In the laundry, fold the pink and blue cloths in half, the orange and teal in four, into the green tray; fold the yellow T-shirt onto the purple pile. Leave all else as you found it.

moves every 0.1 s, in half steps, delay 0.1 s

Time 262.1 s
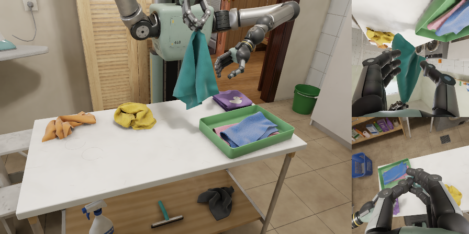C531 R519538473525579444404511473000t500498642i523500644m500514649r477500643e430489534 L551592503439554442569500427042t500530645i523471647m500471646r477471647e645542601

Re502504492 L505498498
R498500504499498502500
hold
hold
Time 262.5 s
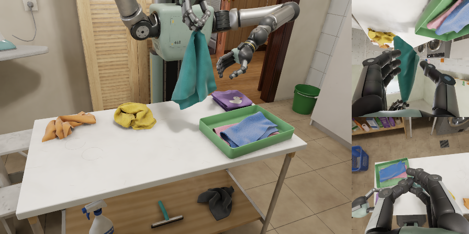C531 R519538473525579444406505466000t500498642i523500644m500514649r477500643e431489534 L552592502437553443567500426041t500530645i523471647m500471646r477471647e645543602

R497498501
hold
hold
hold
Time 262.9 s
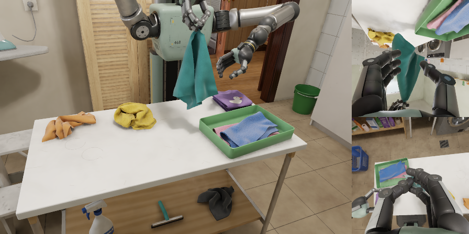C531 R519538473525579444406505466000t500498642i523500644m500514649r477500643e431489534 L552592502437553443567500426041t500530645i523471647m500471646r477471647e645543602

hold
hold
hold
hold
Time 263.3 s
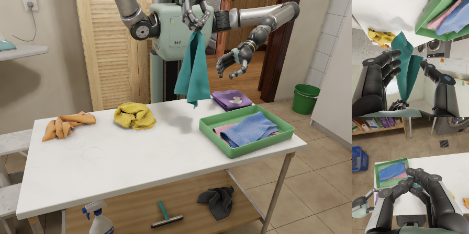C531 R519538473525579444406505466000t500498642i523500644m500514649r477500643e431489534 L552592502437553443567500426041t500530645i523471647m500471646r477471647e645543602

hold
hold
hold
hold
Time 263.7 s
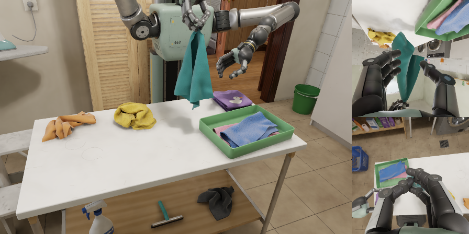C531 R519538473525579444406505466000t500498642i523500644m500514649r477500643e431489534 L552592502437553443567500426041t500530645i523471647m500471646r477471647e645543602

hold
hold
hold
hold
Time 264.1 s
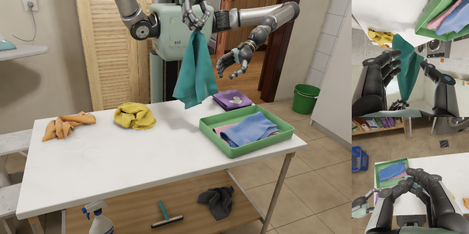C531 R519538473525579444406505466000t500498642i523500644m500514649r477500643e431489534 L552592502437553443567500426041t500530645i523471647m500471646r477471647e645543602

hold
hold
hold
hold
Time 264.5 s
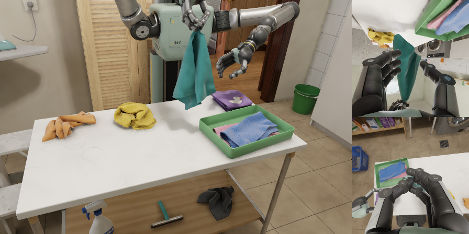C531 R519538473525579444406505466000t500498642i523500644m500514649r477500643e431489534 L552592502437553443567500426041t500530645i523471647m500471646r477471647e645543602

hold
hold
hold
hold
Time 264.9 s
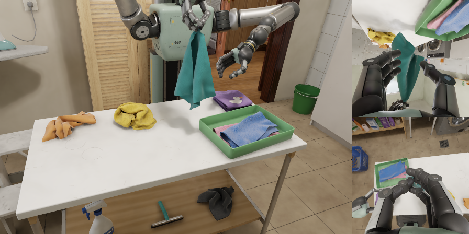C531 R519538473525579444406505466000t500498642i523500644m500514649r477500643e431489534 L552592502437553443567500426041t500530645i523471647m500471646r477471647e645543602

hold
hold
hold
hold
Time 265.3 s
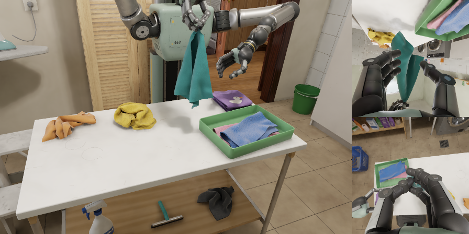C531 R519538473525579444406505466000t500498642i523500644m500514649r477500643e431489534 L552592502437553443567500426041t500530645i523471647m500471646r477471647e645543602

hold
hold
hold
hold
